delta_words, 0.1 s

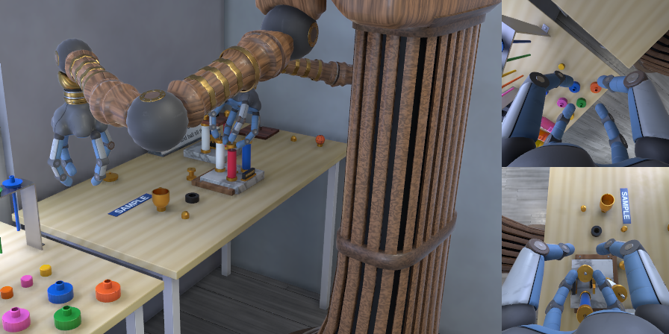R -59 695 1984, -31 81 -51, -30 42 86, 61, tips 0 -42 179, 42 0 179, -3 39 179, -39 3 179. L -391 606 1456, 0 100 0, 63 0 77, 69, tips 0 45 179, 44 0 179, 0 -44 179, -44 0 179. Base. Camera 874, 1 37 93, 100 -2 0

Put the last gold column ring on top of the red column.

R down 10 close 16t500500500i500500500m494493497r507506497 L right 0 tipaway 0 open 1t500501500i501500500m500499500r500500500 B500500500
